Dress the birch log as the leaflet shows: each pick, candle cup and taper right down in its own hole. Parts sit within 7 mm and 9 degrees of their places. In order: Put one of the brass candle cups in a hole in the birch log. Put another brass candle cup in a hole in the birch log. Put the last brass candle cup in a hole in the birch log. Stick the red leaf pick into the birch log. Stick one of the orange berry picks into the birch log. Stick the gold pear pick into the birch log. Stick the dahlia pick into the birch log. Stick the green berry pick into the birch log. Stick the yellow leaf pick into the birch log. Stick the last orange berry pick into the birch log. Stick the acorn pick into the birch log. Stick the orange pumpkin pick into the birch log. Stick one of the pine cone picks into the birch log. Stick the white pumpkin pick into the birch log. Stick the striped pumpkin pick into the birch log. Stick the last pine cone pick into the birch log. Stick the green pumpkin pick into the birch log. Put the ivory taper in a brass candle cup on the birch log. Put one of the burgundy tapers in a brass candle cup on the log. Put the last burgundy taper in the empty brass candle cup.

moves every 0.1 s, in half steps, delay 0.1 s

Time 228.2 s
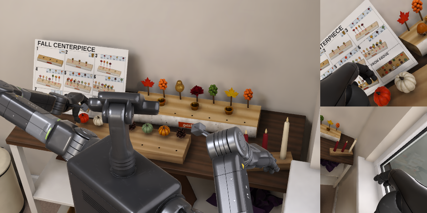C539 R539745477500600500572500569096t515488623i521606624m504606625r487607622l472604602e525728388 L401839658506597523475524406051t515486624i524420625m506420625r490459566l479460559e357748576

L504526504t500496500i500505500m500505500
L502518502t500496500i500505500m500505500
L504514502t500496500i500505500m500505500
Lt500496500i500505500m500505500
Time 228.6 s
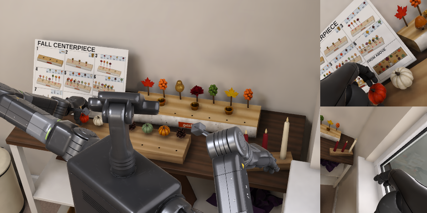C539 R539745477500600500572500569096t515488623i521606624m504606625r487607622l472604602e525728388 L401843658506597523474524406041t515482624i524426625m506426625r490459566l479460559e356751577

L502502500t499500500i500501500m501500500
Lt500496499i500502499m500502499r500500499
Lt501490498i499504499m500505498r500500497l500500498
Lt501486498i499507499m499508498
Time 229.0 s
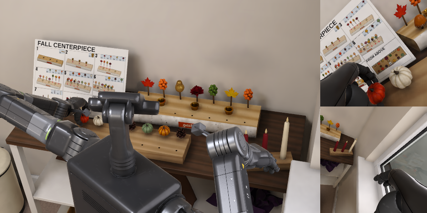C539 R539745477500600500572500569096t515488623i521606624m504606625r487607622l472604602e525728388 L401844658506597523474524406039t515480624i524427625m506426625r490459565l479460558e356752577

L502496500r500500497l501500497
L502486500t501487498i499508499m500508498r500500497
L502472500r500500497l501499498
L504450500r500500497l500500498
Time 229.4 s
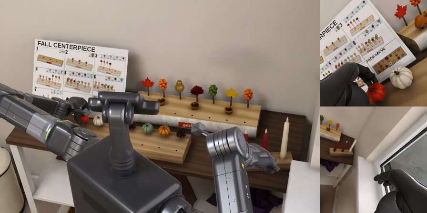C539 R539745477500600500572500569096t515488623i521606624m504606625r487607622l472604602e525728388 L401841658506597523474524406038t516480624i524427625m506427625r490460562l479460555e356750577

L506434499r500500497l500500498
L516412502
L533402504r500499497l500499498
L565410509
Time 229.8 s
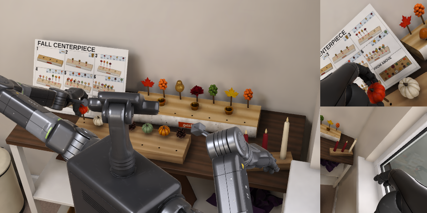C539 R539745477500600500572500569096t515488623i521606624m504606625r487607622l472604602e525728388 L403826658506597523474524406038t516480624i524427625m506427625r490459559l479460553e360737574

L594432512
L616462513r499499499l500499499e549472547
L623482517
L627496516
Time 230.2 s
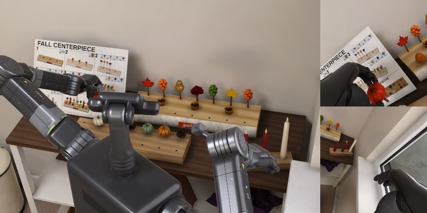C539 R539746477500600500572500569096t515488623i521606624m504606625r487607622l472604602e525728388 L426818661506597523474524406038t516480624i524427625m506427625r490458557l478458552e369730582

L625498516t500487497r500499499l500500499
L618502515
L612502514e525572564
L602502513e529570557
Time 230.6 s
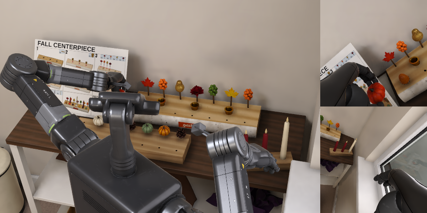C539 R539745477500600500572500569096t515488623i521606624m504606625r487607622l472604602e525728388 L448818663505597523474523406038t515480624i524428625m506427625r490457556l478458551e375741595

L590500512e540546550
L582500511e561498544
L588504510e591460544
L600514511e612456546
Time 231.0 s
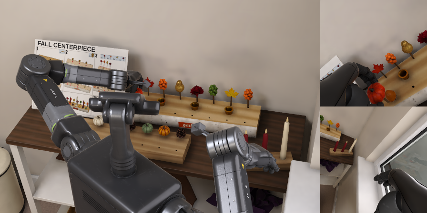C539 R539745477500600500572500569096t515488623i521606624m504606625r487607622l472604602e525728388 L461819665505597523475524406038t515480624i524428625m506427625r490457556l478458551e387743604

L596528510
L575540508
L547540505
L522532502
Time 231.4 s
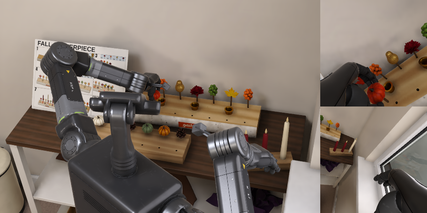C539 R539746477500600500572500569096t515488623i521606624m504606625r487607622l472604602e525729388 L476826666505597523474524406038t515480624i524428625m506427625r490457556l478458551e405741610

L508520501
hold
hold
hold
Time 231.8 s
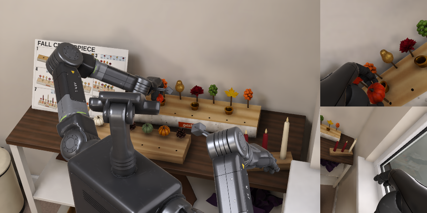C539 R539745477500600500572500569096t515488623i521606624m504606625r487607622l472604602e525729388 L477828666506597523474524406038t515480624i524428625m506427625r490457556l478458551e407742611

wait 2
L500504500
L500508500
L500510500
L502510502
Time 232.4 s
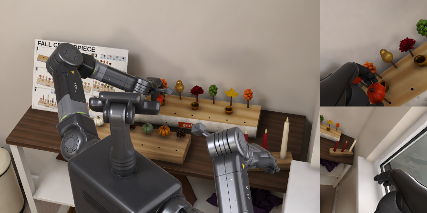C539 R539745477500600500572500569096t515488623i521606624m504606625r487607622l472604602e525729388 L477830666506597523474524406038t515480624i524428625m506427625r490457556l478458551e407743611

L502510502
L502510502
L502510500
L502512500
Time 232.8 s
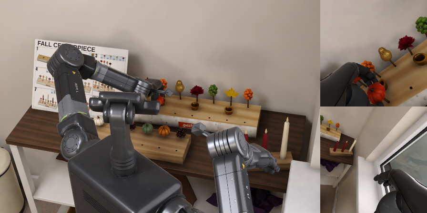C539 R539745477500600500572500569096t515488623i521606624m504606625r487607622l472604602e525729388 L477831666506597523474524406038t515480624i524428625m506427625r490457556l478458551e407744612

L500512500
L500512502
L500512500
L502512500
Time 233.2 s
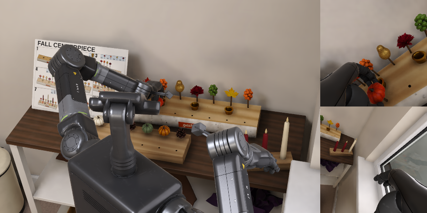C539 R539745477500600500572500569096t515488623i521606624m504606625r487607622l472604602e525729388 L477834666506597523474524406038t515480624i524428625m506427625r490457556l478458551e408745613

L502512500
L500512500
L500512500
L500510500
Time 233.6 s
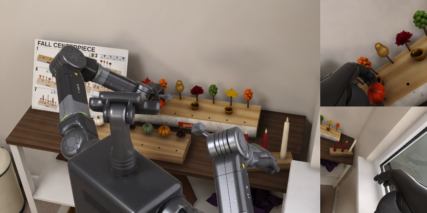C539 R539745477500600500572500569096t515488623i521606624m504606625r487607622l472604602e525729388 L477837666506597523474524406038t515480624i524428625m506427625r490457556l478458551e408747613

L502510500
L502510500
L502512500
L502512500
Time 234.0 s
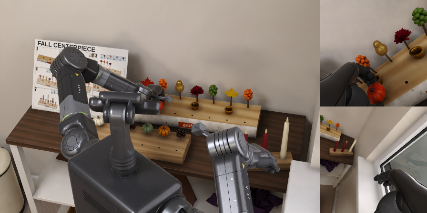C539 R539745477500600500572500569096t515488623i521606624m504606625r487607622l472604602e525729388 L477839666506597523474524406038t515480624i524428625m506427625r490457556l478458551e409748614

hold
hold
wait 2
L500500500
hold
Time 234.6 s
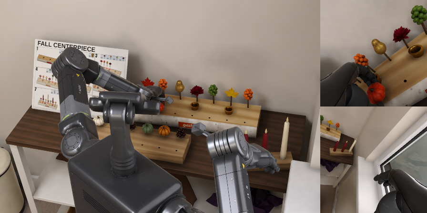C539 R539745477500600500572500569096t515488623i521606624m504606625r487607622l472604602e525729388 L477840666506597523474524406038t515480624i524428625m506427625r490457556l478458551e410749614

L500500498
hold
hold
hold
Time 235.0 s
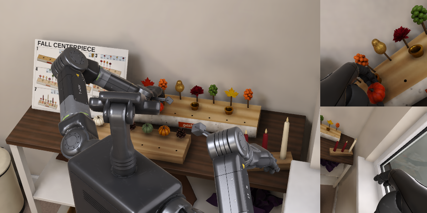C539 R539745477500600500572500569096t515488623i521606624m504606625r487607622l472604602e525728388 L477840666506597524474524406038t515480624i524427625m506427625r490457556l478458551e409749614

Lt500493499i500504499m500504499
Lt500501500i500501500m500501500
Li500499500m500499500
Lt500502500i500498500m500499500
Lt500502500i500498500m500498500
Lt500503500i500498500m500498500
Lt500504500i500495500m500494500r500500503l500501503
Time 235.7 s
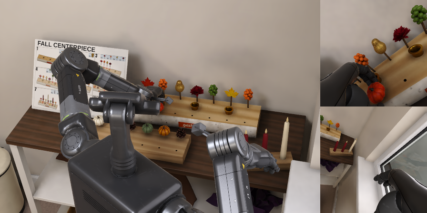C539 R539745477500600500572500569096t515488623i521606624m504606625r487607622l472604602e525729388 L477840666506597523474524406044t515483624i524424626m506424625r490457556l478458551e409749614

Lt500504500m500495500r500501504
Lm500497500r500502507l501502506
Ll500501504
Lr500499503l500500503
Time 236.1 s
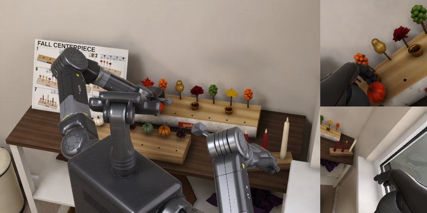C539 R539745477500600500572500569096t515488623i521606624m504606625r487607622l472604602e525729388 L477840666506597523474524406052t515487624i524420625m506419625r490459563l478461556e409749614

Lr500500502l500500502
L502492502r500500502
L502484502r500501502
L500468498l501500501
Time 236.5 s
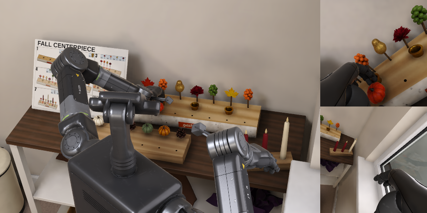C539 R539745477500600500572500569096t515488623i521606624m504606625r487607622l472604602e525729388 L477838666506597523474524406052t515487624i524420625m506419625r490459565l478461558e409748614

L495452494
L480450482
L455460461l500500501e431488473
L433478443e406508466
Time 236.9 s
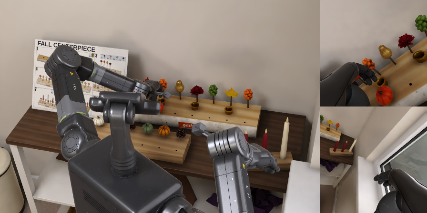C539 R539746477500600500572500569096t515488623i521606624m504606625r487607622l472604602e525728388 L473830662506597523475524406052t515487624i524420625m506419625r490459566l479461559e401745610

L422488432e386530456
L424500434e386552452
L435506437e408538454
L446512446e450494463
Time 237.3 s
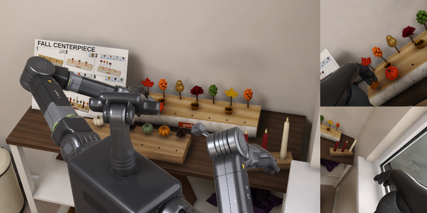C539 R539745477500600500572500569096t515488623i521606624m504606625r487607622l472604602e525729388 L458829650507597523475524406052t515487624i524420625m506419625r490460566l478461560e380752602

L455520455e475470475
L460528464498500500500e488476481
L475530477e491498491
L487528489
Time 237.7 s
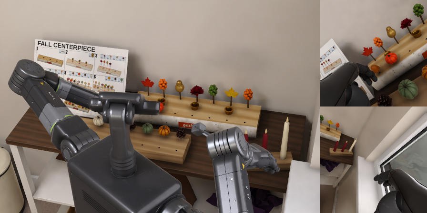C539 R539746477500600500572500569096t515488623i521606624m504606625r487607622l472604602e525728388 L450834643507597523474524406052t515487624i524420625m506419625r490460566l478461560e376748598

hold
hold
L502500502
hold
hold
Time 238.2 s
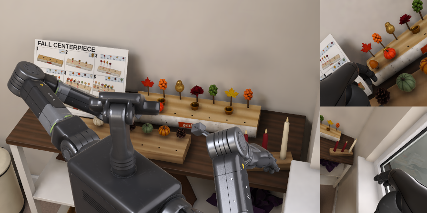C539 R539745477500600500572500569096t515488623i521606624m504606625r487607622l472604602e525729388 L450836642507597523474524406052t515487624i524420625m506419625r490460566l478461560e376750599

L502498500
L502500500t500497500i500503500m500503500
L504512502502500502500t500495500i500505500m500505500
L505526506i500505500m500505500
L505532506t500496500i500505500m500505500
L505528506t500496500i500506500m500505500
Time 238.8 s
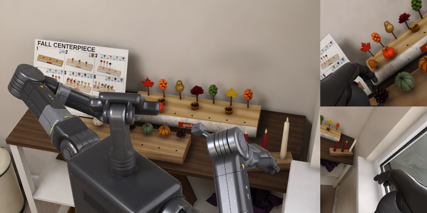C539 R539745477500600500572500569096t515488623i521606624m504606625r487607622l472604602e525729388 L450839643506597524474524407043t515483624i524425626m506424625r490460566l478461560e375757599

L504520504i500506500m500505500
L502514502t500497500i500506500m500505500
L502508502t500497500i500503500m500505500
Lt500500501i499500500m500505500
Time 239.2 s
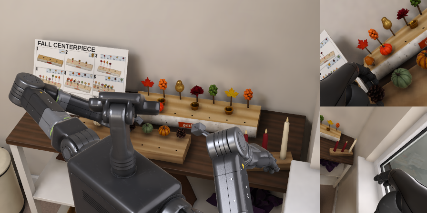C539 R539745477500600500572500569096t515488623i521606624m504606625r487607622l472604602e525729388 L450843643506597524474525407034t515479624i524430626m506430625r490460566l478461560e374762599

Lt500498500i499503499m500501499
Lt500492498i499506498m500503498r500500498l500500498
Lt501486497i499509498m500505498r500500497l501500497
L502500500t501486497m500506498
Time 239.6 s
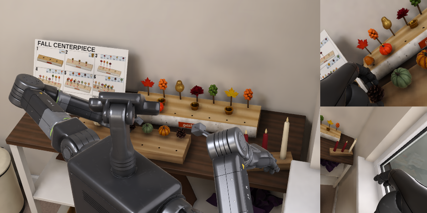C539 R539745477500600500572500569096t515488623i521606624m504606625r487607622l472604602e525729388 L450843644506597524474525407032t515478624i524431625m506431625r490460565l478461559e373762599

L502490500i499509498m500506498r500500497l501499497
L502476500r500500497
L502454500l500500498e516432500
L508440501r500500497l500500498e518422498
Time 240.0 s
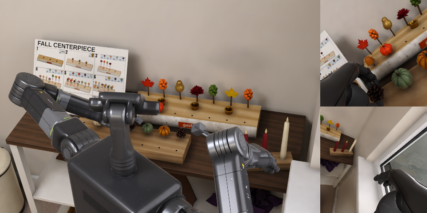C539 R539745477500600500572500569096t515488623i521606624m504606625r487607622l472604602e525729388 L450839643506597524474525407030t515477624i524432625m506432625r490460561l479460555e375756599

L532436513e523452506
L559444526r500499497l500499498e541470522
L578462536e569474539
L585478539e594462546
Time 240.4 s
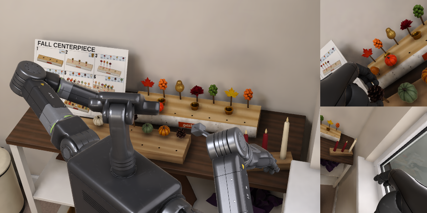C539 R539745477500600500572500569096t515488623i521606624m504606625r487607622l472604602e525728388 L457829646506597524474525407030t515477624i524432625m506432625r490459558l479459553e383748603

L593490538r500499499l500499498
L599490541500500500500
L603490541
L603488541m500505499r499499499
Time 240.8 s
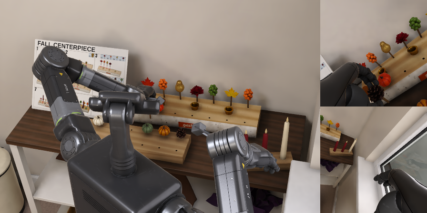C539 R539745477500600500572500569096t515488623i521606624m504606625r487607622l472604602e525728388 L474827654505597523474524406030t515477624i524432625m506432625r490458557l478458551e404740610

L593492536
L576498532
L553504524e549508509
L532508515
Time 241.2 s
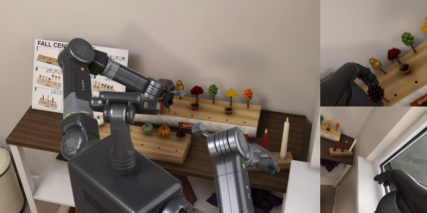C539 R539746477500600500572500569096t515488623i521606624m504606625r487607622l472604602e525728388 L491827660505597523474524406030t515477624i524432625m506432625r490457556l478458551e421739612

L515510506t501492498i499505499m500503499
L506504503
hold
hold
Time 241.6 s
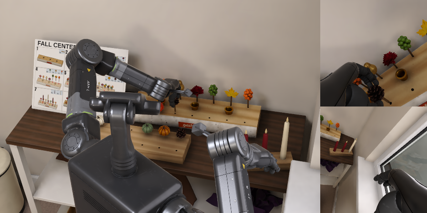C539 R539745477500600500572500569096t515488623i521606624m504606625r487607622l472604602e525729388 L494828661506597523474524406031t515478624i524432625m506432625r490457556l478458551e423741613

hold
L500502502
L498504504
L498508504
L498510504
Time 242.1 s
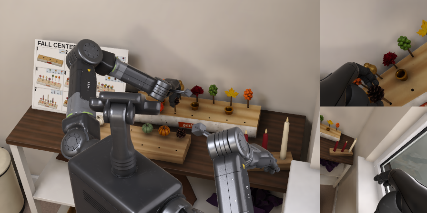C539 R539745477500600500572500569096t515488623i521606624m504606625r487607622l472604602e525729388 L494829662506597524474524406031t515478624i524432625m506432625r490457556l478458551e423741613

L500512502
L500510500
L502510500
L502510500
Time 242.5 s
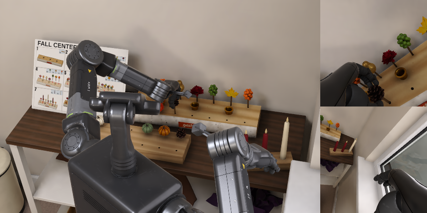C539 R539745477500600500572500569096t515488623i521606624m504606625r487607622l472604602e525729388 L494831662506597523474524406031t515478624i524432625m506432625r490457556l478458551e423742614

L502512500
L500512500
L500512500
L500512498
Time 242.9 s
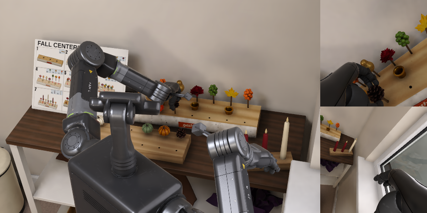C539 R539745477500600500572500569096t515488623i521606624m504606625r487607622l472604602e525729388 L494833662506597524474524406031t515478624i524432625m506432625r490457556l478458551e424744614

L502510498
L502510498
L500512500
L500512500
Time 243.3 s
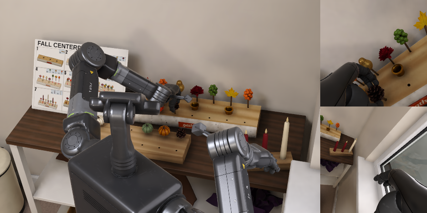C539 R539745477500600500572500569096t515488623i521606624m504606625r487607622l472604602e525729388 L494835661506597524474524406031t515478624i524432625m506432625r490457556l478458551e425745614

L500512500
L502512498
L500512498
L500512500
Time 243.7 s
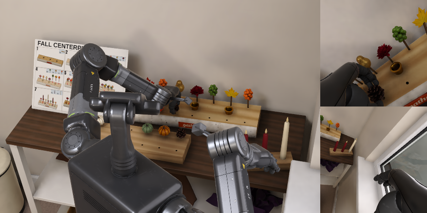C539 R539745477500600500572500569096t515488623i521606624m504606625r487607622l472604602e525729388 L494838661506597524474524406031t515478624i524432625m506432625r490457556l478458551e425747615

L500510500
Lt501489498i499507499m499505499
Lt501488498
Lt501487497i499508498m500506498
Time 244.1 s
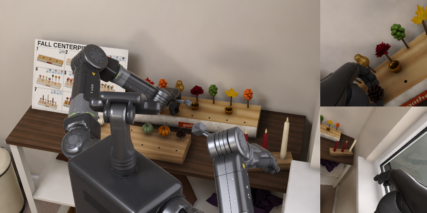C539 R539745477500600500572500569096t515488623i521606624m504606625r487607622l472604602e525729388 L494839661506597524474524406030t515477624i524431626m506432625r490457556l478458551e426747615

Lt501488498
Lt501491498i499507498m500505498
Lt500497500i500502500m500501500
Lt500501500i500499500m499499500
Lt500501500i500498500m500498500
Lt500502500i500498500m500498500
Lt500502500i500498500m500498500
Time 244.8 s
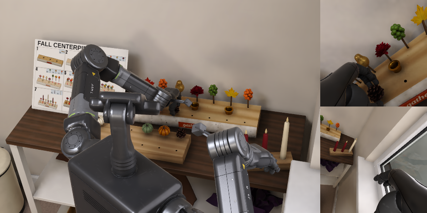C539 R539746477500600500572500569096t515488623i521606624m504606625r487607622l472604602e525729388 L494839661506597524474524406034t515478624i524429626m506430625r490457556l478458551e426747615

Lt500506500i500493500m500493500r500501501l500501501
Lt500511500i499488500m500487500r500503503
Lt500511500i499489500m500488500r500502506l501502505
Lt500507500l501501504
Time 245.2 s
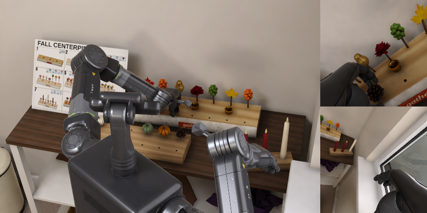C539 R539745477500600500572500569096t515488623i521606624m504606625r487607622l472604602e525729388 L494839661506597523474524406055t515488624i524418626m506418625r490460559l478459553e426747615

Ll501501506
Lm501500500r500500502
Lr500500502l500501504
Lr500500502l500500502
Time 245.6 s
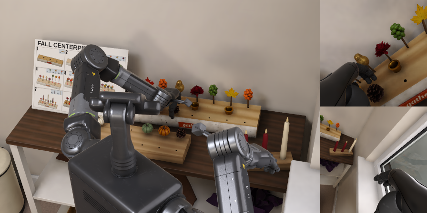C539 R539745477500600500572500569096t515488623i521606624m504606625r487607622l472604602e525729388 L494839661506597524474524406060t515491624i523416626m506416625r490460563l479461558e426747615

L500496500r500500502
L500486500r500500502
L500474500
L496456500
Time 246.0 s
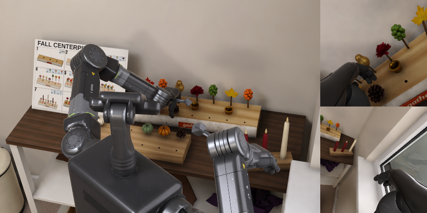C539 R539745477500600500572500569096t515488623i521606624m504606625r487607622l472604602e525729388 L494836661506597524474524406060t515491624i523416626m507416625r490460566l478461560e425746615

L484444498
L447450494
L410470490
L384490487
